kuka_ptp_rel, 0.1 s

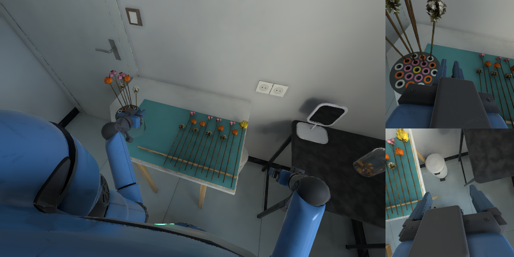R joints 1 -9 134 0 -93 0, 459 -220 179, 53 0 -85, 0 -100 0, 94. L joints 44 0 111 38 -60 -43, 527 480 193, 88 11 -46, 10 -99 -4, 18. Torso joints 737. Base. Head 22 54. Camera 98 27 833, 54 22 -81, 37 -93 0

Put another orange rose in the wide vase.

R: PTP_REL {A1 0.00, A2 0.04, A3 -0.05, A4 0.00, A5 0.00, A6 0.00}
L: PTP_REL {A1 -3.33, A2 0.57, A3 0.49, A4 -5.10, A5 -3.06, A6 4.49}
